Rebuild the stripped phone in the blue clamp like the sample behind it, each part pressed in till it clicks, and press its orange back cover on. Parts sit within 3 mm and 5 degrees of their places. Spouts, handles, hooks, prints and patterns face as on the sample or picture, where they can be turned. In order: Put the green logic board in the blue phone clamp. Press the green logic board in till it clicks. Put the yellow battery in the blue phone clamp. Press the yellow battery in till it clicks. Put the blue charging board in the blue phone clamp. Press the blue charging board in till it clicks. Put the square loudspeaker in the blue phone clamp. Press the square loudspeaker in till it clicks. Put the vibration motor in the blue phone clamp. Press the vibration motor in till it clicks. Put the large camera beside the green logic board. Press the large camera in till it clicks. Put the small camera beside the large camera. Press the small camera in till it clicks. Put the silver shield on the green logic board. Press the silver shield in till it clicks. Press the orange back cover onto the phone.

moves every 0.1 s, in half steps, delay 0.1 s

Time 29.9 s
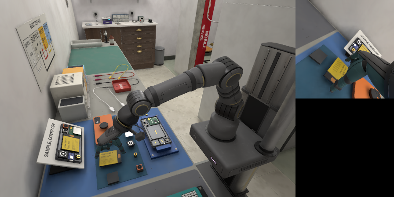C532 R466617344500600499403500477055t513493604i513585605m506536563e563555381

R500516498
R500514500
hold
hold
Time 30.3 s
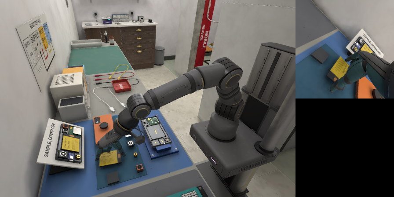C532 R466619344500600499403500477055t513493604i513585605m506536563e563555380

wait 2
Rt500505499i500495499
hold
Rt500505497i500495497
Rt500504499i500498501
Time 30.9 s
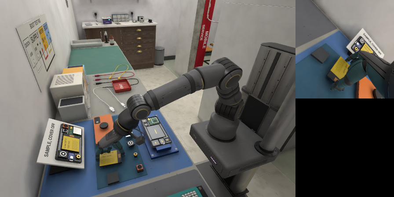C532 R466619344500600499403500477049t513497604i513581604m506536563e563555380

Rt500506502i500494502m500500499
Rt500510503i500489503m500500497
R500496502t500511503i500487502
R500488502t500512501i500489501m500500497
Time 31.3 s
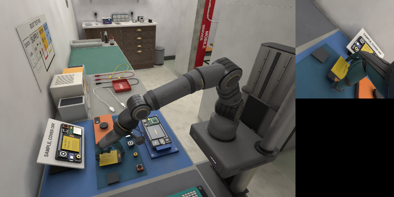C532 R466619344500600499403500477048t513498604i513580605m506536561e563555380

R505480507500496500500m500500497
R518476515500488500500
R529478523500476500500m500500497
R538480528500464500500
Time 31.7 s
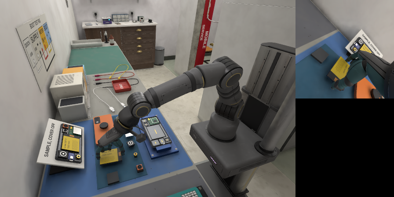C532 R468617345500600499404500474047t513498604i512580605m506537558e565553383

R540484530500456500500
R541486533500452500500i501489501m500500498
R541488533500450500500
R543490533500448500500
